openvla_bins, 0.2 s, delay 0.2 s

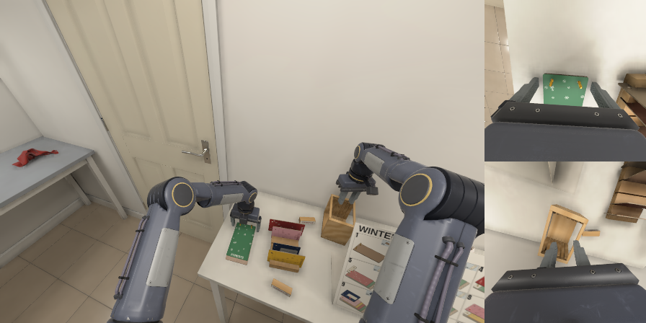R 407 153 737, 0 79 61, -100 2 -2, 32. L 15 293 858, 0 79 61, 96 16 -21, 104. Base. Camera 774, 0 -79 -61

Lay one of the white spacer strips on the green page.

128 133 131 128 128 128 74 112 99 107 127 124 113 251 128 128 128
